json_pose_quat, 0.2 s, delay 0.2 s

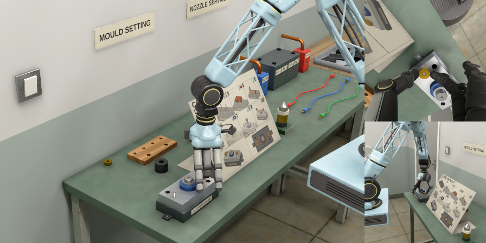R 477 371 93, 1 0 -100, -85 53 -1, 26, tips 0 -27 176, 30 97 176, 0 22 178, -30 101 175. Base. Camera -574 1440 1023, 66 -61 -45, -67 -74 2
{"arm": {"position": [0.477, 0.371, 0.093], "rotation": [0.004, -0.483, 0.876, -0.002], "gripper": 0.026, "thumb": [0.000, -0.027, 0.176], "index": [0.030, 0.097, 0.176], "middle": [0.000, 0.022, 0.178], "ring": [-0.030, 0.101, 0.175]}, "base": [0.000, 0.000, 0.000]}

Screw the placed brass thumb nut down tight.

{"arm": {"position": [0.477, 0.370, 0.093], "rotation": [0.004, -0.772, 0.636, -0.001], "gripper": 0.034, "thumb": [0.000, -0.030, 0.176], "index": [0.030, 0.102, 0.173], "middle": [0.000, 0.026, 0.178], "ring": [-0.030, 0.106, 0.172]}}
